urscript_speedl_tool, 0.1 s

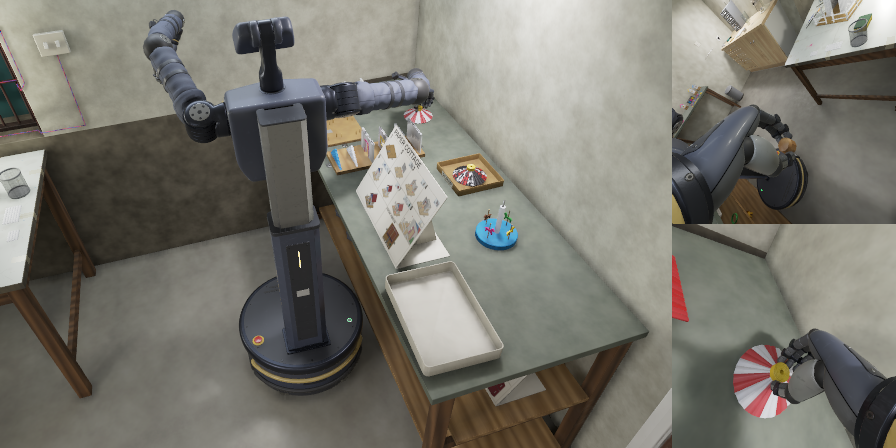R 339 1224 2103, 0 100 0, 51 0 86, 27, tips 15 23 125, 21 66 126, 4 65 125, -13 65 122, -28 63 109. L -688 953 1890, 0 100 -1, 44 1 90, 17, tips 14 -32 124, 24 -64 125, 7 -63 126, -10 -43 56, -22 -41 51. Base. Camera 1273, -2 68 74, 100 3 0

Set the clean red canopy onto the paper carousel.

speedl(in_tool([0.000, 0.000, 0.000, 0.00, 0.00, 0.00]), a=5) # right
rq_move(184) # right
set_thumb([0.000, 0.000, 0.000]) # right
set_index([0.000, 0.000, 0.000]) # right
set_middle([0.000, -0.013, 0.001]) # right
set_ring([0.000, -0.016, 0.000]) # right
set_little([0.000, -0.017, 0.000]) # right
speedl(in_tool([0.000, 0.000, 0.000, 0.00, 0.00, 0.00]), a=5) # left
rq_move(249) # left
set_thumb([0.000, 0.000, 0.000]) # left
set_index([0.000, 0.000, 0.000]) # left
set_middle([0.000, 0.000, 0.000]) # left
set_ring([0.000, 0.000, 0.000]) # left
set_little([0.000, 0.000, 0.000]) # left
set_base([0.000, 0.000, 0.00])
